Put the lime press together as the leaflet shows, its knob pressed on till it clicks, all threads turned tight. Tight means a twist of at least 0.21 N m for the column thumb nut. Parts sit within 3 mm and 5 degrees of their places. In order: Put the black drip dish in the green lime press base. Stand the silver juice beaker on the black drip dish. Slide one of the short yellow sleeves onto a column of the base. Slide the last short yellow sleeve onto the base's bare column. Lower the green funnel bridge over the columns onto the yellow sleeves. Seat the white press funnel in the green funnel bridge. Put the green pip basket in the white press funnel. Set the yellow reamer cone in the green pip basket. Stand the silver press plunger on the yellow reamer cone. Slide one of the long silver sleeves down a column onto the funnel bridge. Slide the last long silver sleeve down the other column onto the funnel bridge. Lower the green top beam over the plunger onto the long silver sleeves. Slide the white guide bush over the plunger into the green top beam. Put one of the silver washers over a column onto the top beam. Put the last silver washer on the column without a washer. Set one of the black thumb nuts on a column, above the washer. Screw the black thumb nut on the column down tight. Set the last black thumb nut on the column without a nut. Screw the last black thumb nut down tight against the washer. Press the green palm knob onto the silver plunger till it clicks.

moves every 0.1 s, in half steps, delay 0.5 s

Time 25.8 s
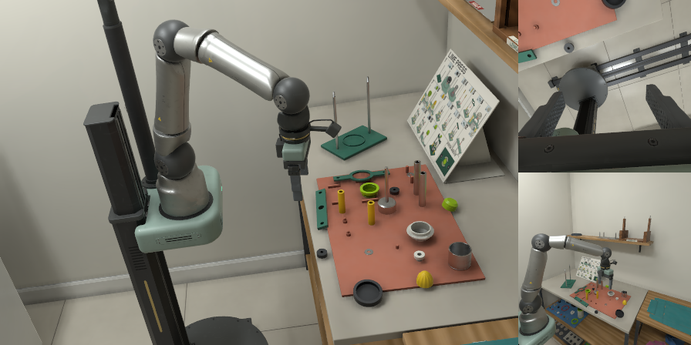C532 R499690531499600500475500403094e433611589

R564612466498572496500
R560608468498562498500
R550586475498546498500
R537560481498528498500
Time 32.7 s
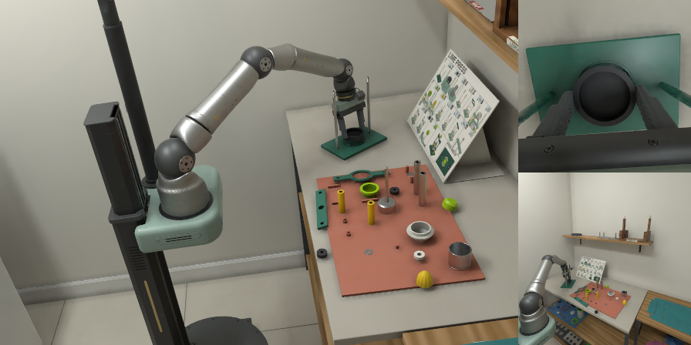C532 R548755703511598482416500445070e474662665

hold
R500500500500500500500
hold
hold
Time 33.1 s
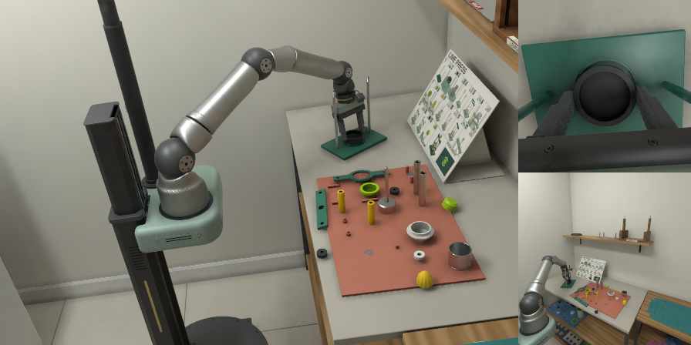C532 R548757704511598482416500445070e474663666

hold
hold
hold
hold
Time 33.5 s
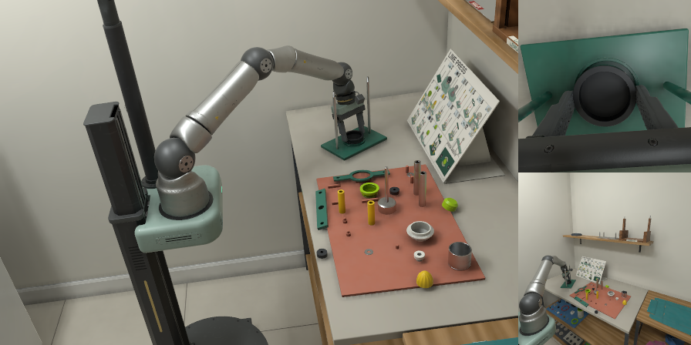C532 R548758704512598484416501445070e474663666

R500504500498500500500
R500508498496500502500
R500510498
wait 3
R500512498
R500510498
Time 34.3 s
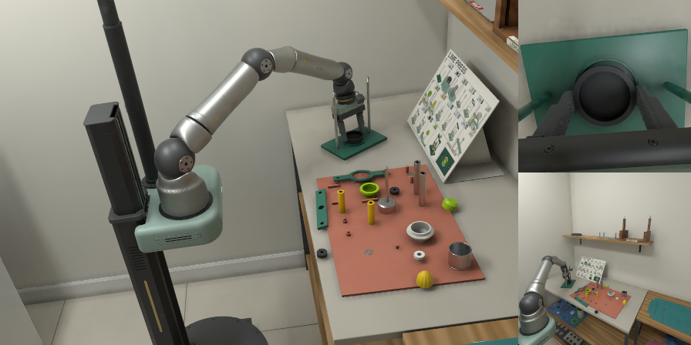C532 R548758704511598483416500445070e474663666

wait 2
R498508498
R498508500
R500508500
hold
R502508500
hold
R502510496
R500508494
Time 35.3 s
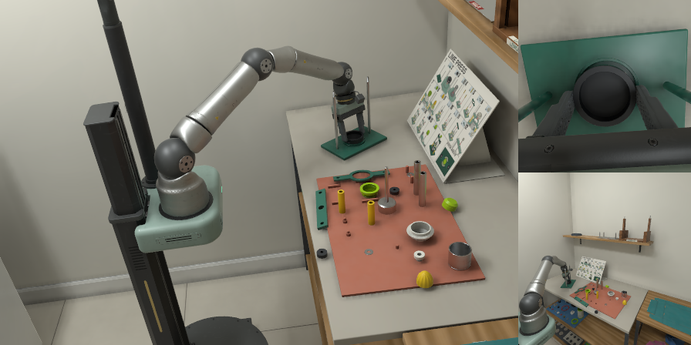C532 R548758704511598483416500445070e474663666

R498508494
R498508494
R495508492
R494510494
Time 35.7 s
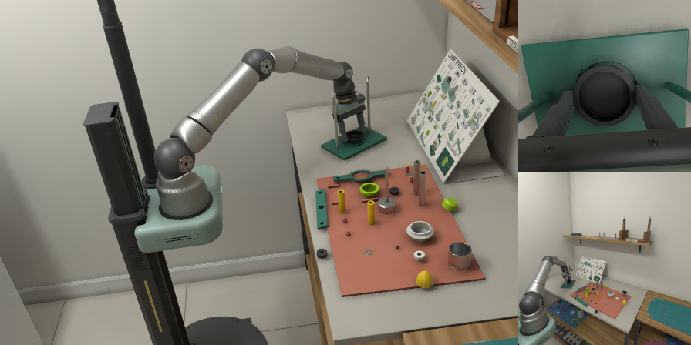C532 R548758704511598483416500445070e474664666

R494508498
R494508500
R498508500
R500508500498502502500
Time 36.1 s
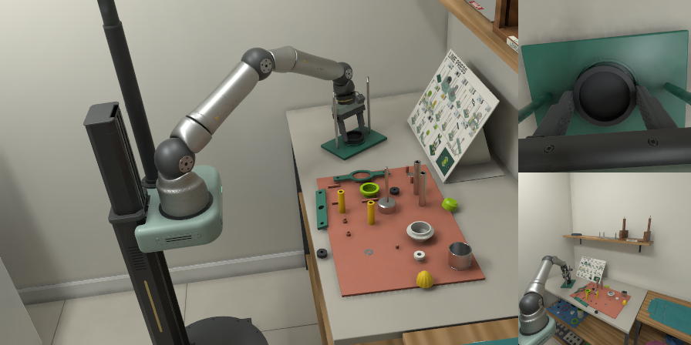C532 R548758704512598483417500445070e474663666

hold
hold
R498508498
R498508502
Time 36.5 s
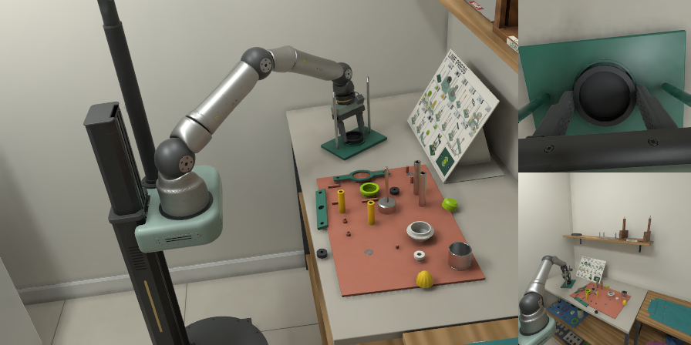C532 R547758703512598483416500445070e474663666

R498508504
R499508508
hold
R501508512
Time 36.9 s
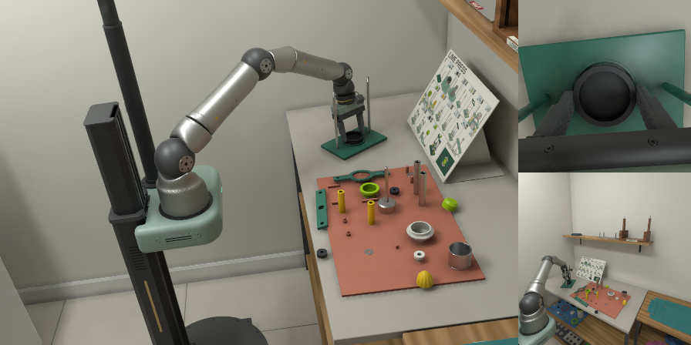C532 R547758704511598482416500446070e474663666

R501508514502500500500
R503508514502500500500
R503508508
R500508502502502502500
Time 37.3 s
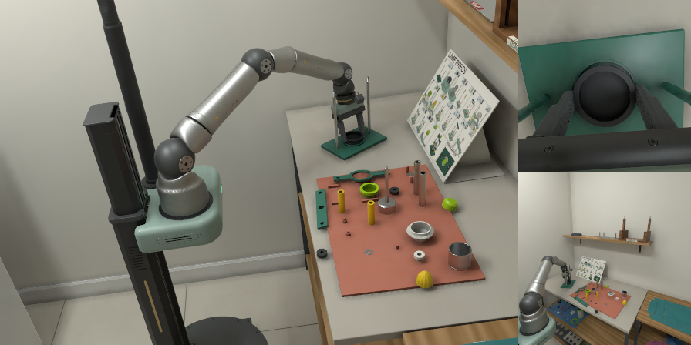C532 R547758704511598482416499446070e474664666

R498508498
R496506496500504500500
R496506494
R496508496498502502500
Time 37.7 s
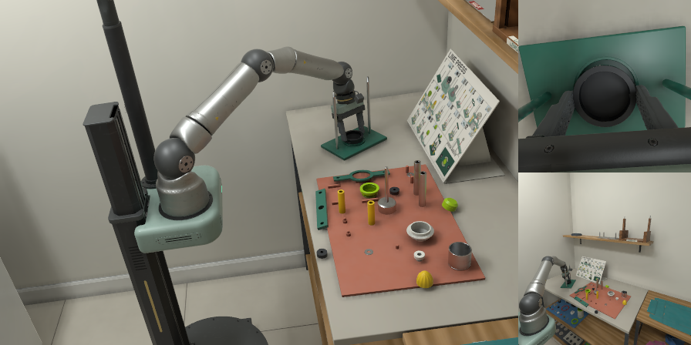C532 R547758705511598481415499447070e474665667

R500508498500502502500
hold
hold
hold
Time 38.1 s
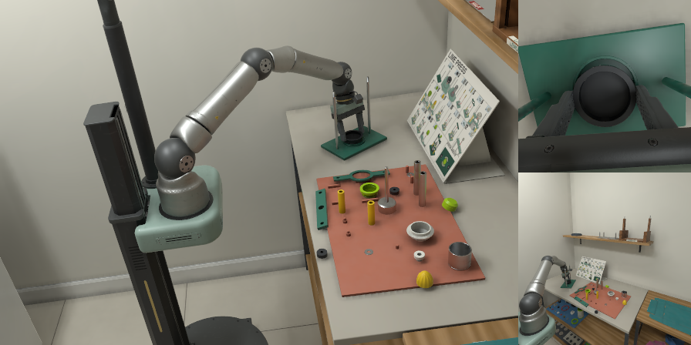C532 R547758704511598482414500449070e473663667

R502508498
R504508496
hold
R504508494
R505508492
R503508492
hold
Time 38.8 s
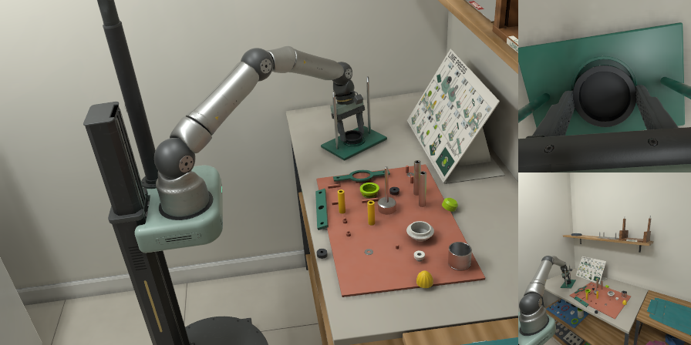C532 R547758704510598482414500450070e474664667

hold
R498508498
R498510498
hold
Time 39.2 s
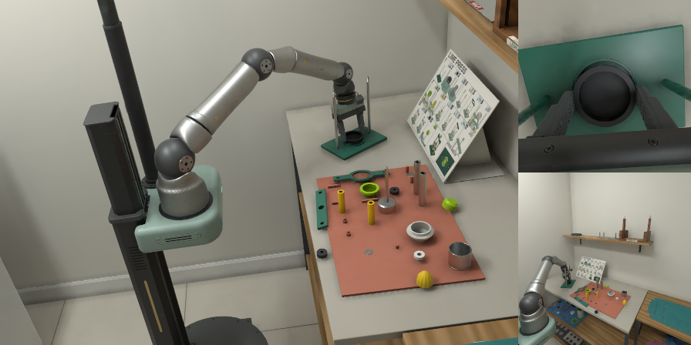C532 R547758704510598483414500450070e474664666

hold
hold
hold
hold
hold
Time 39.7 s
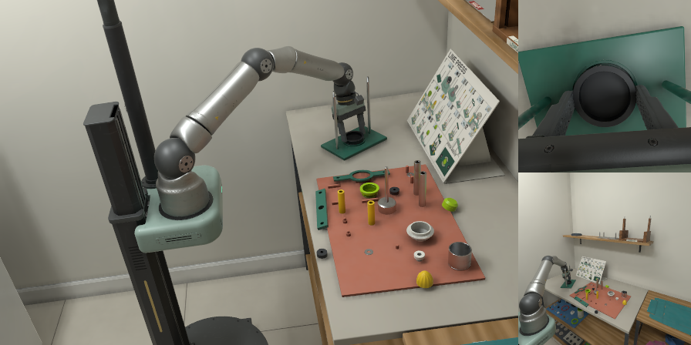C532 R548758703511598483414501450070e474663666

R498510498
hold
hold
R498508498
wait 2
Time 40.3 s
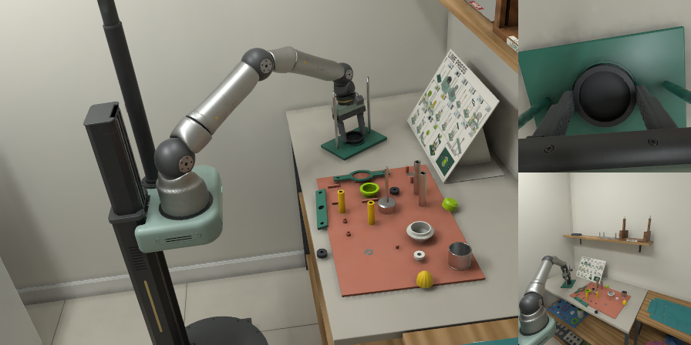C532 R548758703511598483414501450070e474663666

R498508498498502502500
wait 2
R496508498
R498508500
R500508502
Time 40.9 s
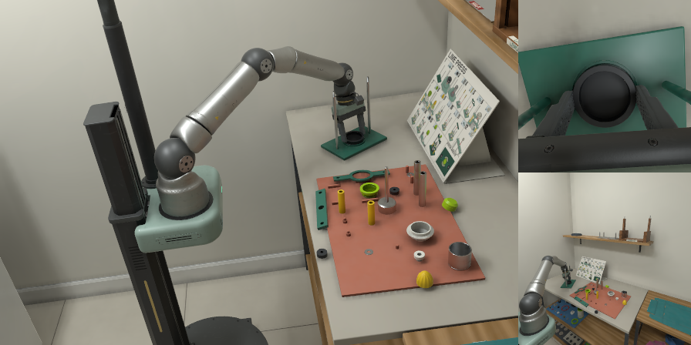C532 R548758703511598483413500450070e474663666

R498508498
hold
hold
R498508498498502500500
hold
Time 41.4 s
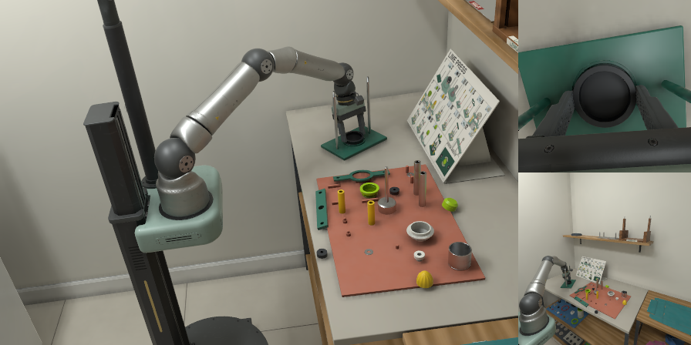C532 R547758703510598482413499451070e474664666

R500510498
R502508500
R502508498
hold
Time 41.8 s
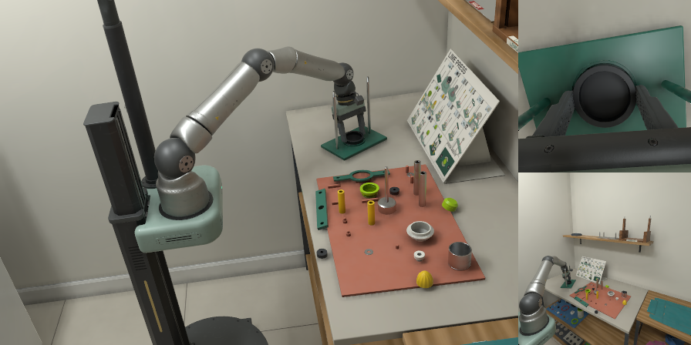C532 R547758703510598482413500451070e474664666

R502508496
hold
R500508494
R498506498
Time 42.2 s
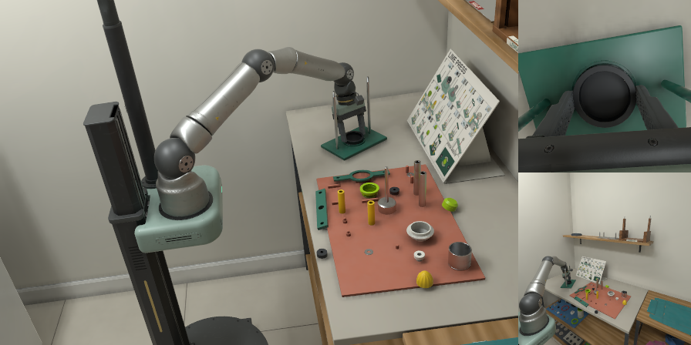C532 R547758703509598481413499451070e474665666

R500506500
R500508500
hold
R500508500
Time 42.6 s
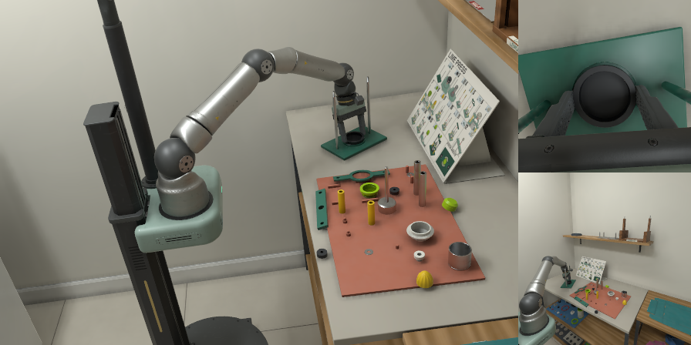C532 R548758703510598481413500451070e474664667

R500510500500500502500
R500510498498500502500
R500510498496500502500
R500510498496500502500
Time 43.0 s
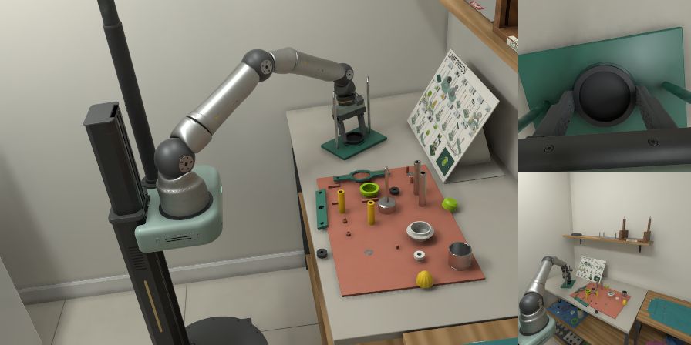C532 R548759703510598481413499451070e474664667

R498510496496500502500
hold
R498508496
hold
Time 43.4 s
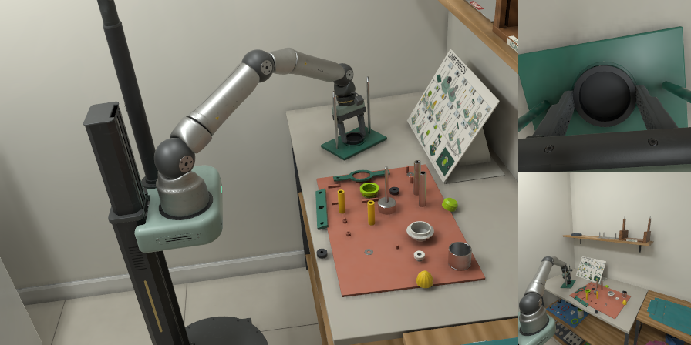C532 R548759703510597480413499451070e474665667

hold
R500500500500500500500
hold
hold
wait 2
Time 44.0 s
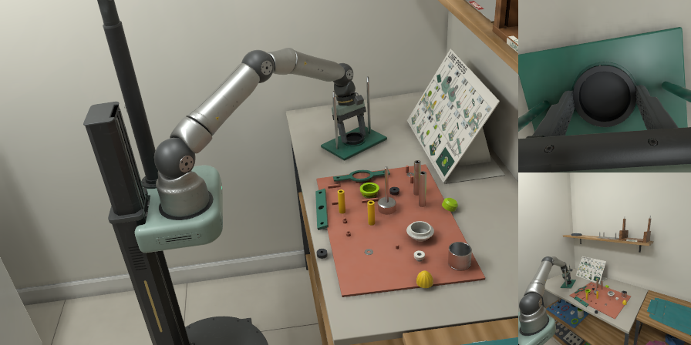C532 R548759703510597479413499451070e474666667

R500500500500500500514
hold
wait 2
R502494498
R506480494
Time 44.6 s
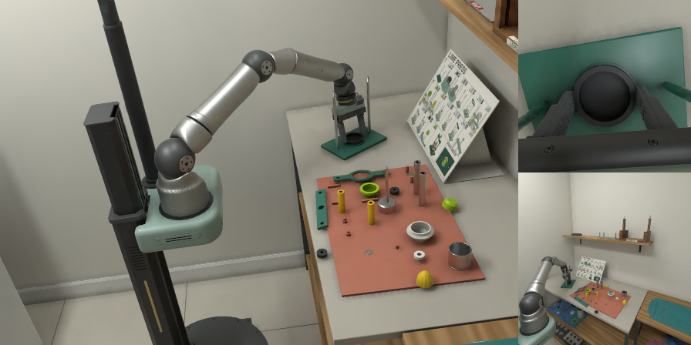C532 R548759703510597479413499451070e474665667

R515470479
R531472452500498498500
R547478421498496498500
R557476400498496498500
R559470388498496498500
